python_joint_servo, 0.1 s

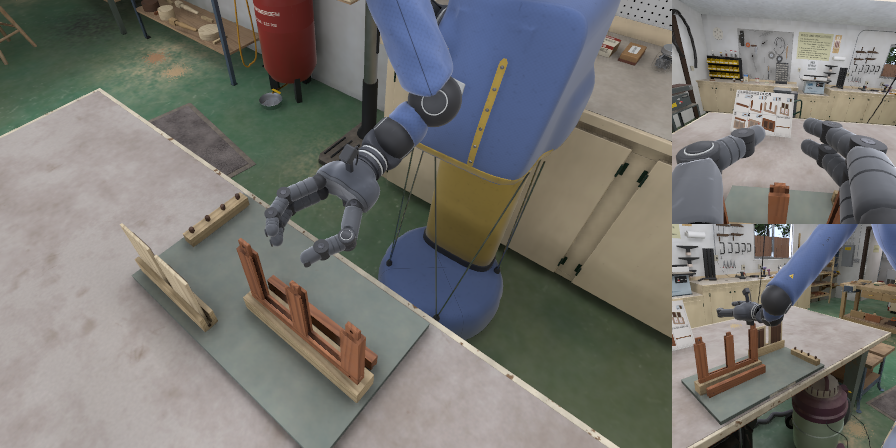R joints 144 -1 -133 121 -69 -45 -56, 840 34 358, 99 -2 -14, -1 -100 1, 48, tips 0 -36 177, 15 35 178, -15 34 178. Torso joints 640. Base. Camera 1107 356 890, -48 -42 -77, -63 77 -3
arm.servo_j([2.518, -0.009, -2.314, 2.119, -1.209, -0.783, -0.972])
arm.gripper.move(0.048)
arm.move_thumb(0.000, -0.036, 0.177)
arm.move_index(0.015, 0.035, 0.178)
arm.move_middle(-0.015, 0.034, 0.178)
torso.move(0.640)
base.move(0.000, 0.000, 0.000)

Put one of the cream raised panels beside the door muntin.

arm.servo_j([2.527, 0.035, -2.328, 2.131, -1.137, -0.774, -0.988])
arm.gripper.move(0.045)
arm.move_thumb(0.000, -0.033, 0.177)
arm.move_index(0.015, 0.032, 0.178)
arm.move_middle(-0.015, 0.032, 0.178)
torso.move(0.641)
base.move(0.000, 0.000, -0.001)
